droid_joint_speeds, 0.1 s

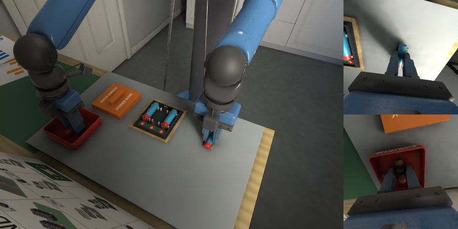R joints -3 35 37 0 -71 8, 605 -188 33, 0 0 -100, 8 100 0, 30. L joints -6 11 74 -1 -84 2, 496 172 30, 0 1 -100, 8 100 1, 16. Torso joints 787. Base. Camera 850 211 501, -61 -26 -75, -39 92 0

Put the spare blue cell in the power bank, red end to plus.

[0.00, -0.18, 0.56, 0.00, -0.38, 0.00, 0.68, -0.01, -0.05, 0.30, 0.00, -0.25, 0.01, 1.00, 0.001, 0.000, 0.000, 0.00]
